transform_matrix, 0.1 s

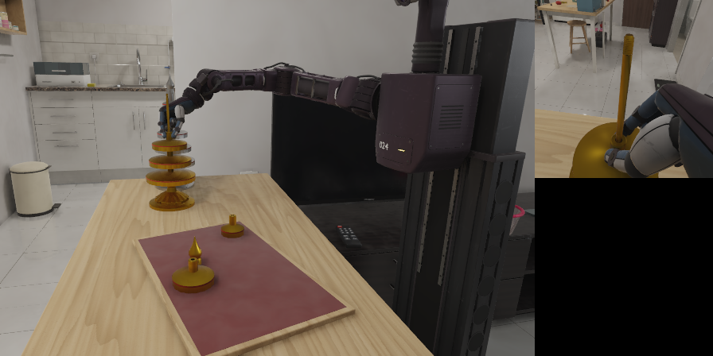R 587 -335 195, 23 53 -82, 92 -40 0, 4, tips 13 27 104, 14 50 106, 5 38 53, -9 36 47, -18 35 43. Base. Camera 764 722 372, -39 -88 -27, -92 40 2
matrix: 0.326 0.918 0.228 0.587 0.752 -0.398 0.526 -0.335 0.573 0.000 -0.819 0.195; gripper: 0.004; thumb: 0.013 0.027 0.104; index: 0.014 0.050 0.106; middle: 0.005 0.038 0.053; ring: -0.009 0.036 0.047; little: -0.018 0.035 0.043
base: 0.000 0.000 0.000

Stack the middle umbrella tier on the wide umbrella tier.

matrix: 0.326 0.918 0.228 0.587 0.752 -0.398 0.526 -0.335 0.573 0.000 -0.819 0.196; gripper: 0.001; thumb: 0.013 0.026 0.104; index: 0.014 0.049 0.106; ring: -0.009 0.035 0.048
